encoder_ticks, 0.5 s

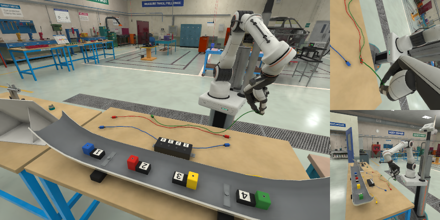R joints -38 17 96 -27 116 117, 382 323 222, -14 42 -90, -61 -75 -26, 0, tips 21 53 176, 23 82 178, 9 64 89, -15 61 80, -31 59 72. Torso joints 564. Base. Camera 1200 372 580, -68 -55 -48, -63 77 2
1620,2236,3143,1741,3365,3376,0,21,53,176,23,82,178,9,64,89,-15,61,80,-31,59,72,564,0,0,2048

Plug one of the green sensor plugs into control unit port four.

1676,2180,3107,1589,3392,3441,0,23,69,170,25,66,172,9,64,89,-15,61,80,-30,59,73,564,0,0,2048
